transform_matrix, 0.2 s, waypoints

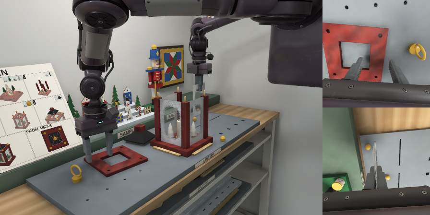R 599 -340 147, 0 1 -100, -100 0 0, 2. L 544 288 56, 0 0 -100, 15 99 0, 58. Base. Camera -82 719 391, 64 -73 -26, -76 -65 -3
right matrix: 0.003 -1.000 -0.002 0.599 -1.000 -0.003 0.006 -0.340 -0.006 0.002 -1.000 0.147; gripper: 0.002
left matrix: -0.988 0.153 0.001 0.544 0.153 0.988 0.004 0.288 -0.001 0.004 -1.000 0.056; gripper: 0.058
base: 0.000 0.000 0.000

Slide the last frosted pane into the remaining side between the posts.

right matrix: 0.012 -1.000 -0.004 0.598 -1.000 -0.012 0.007 -0.339 -0.007 0.004 -1.000 0.189; gripper: 0.000
left matrix: -0.988 0.153 0.002 0.544 0.153 0.988 0.003 0.288 -0.001 0.003 -1.000 0.057
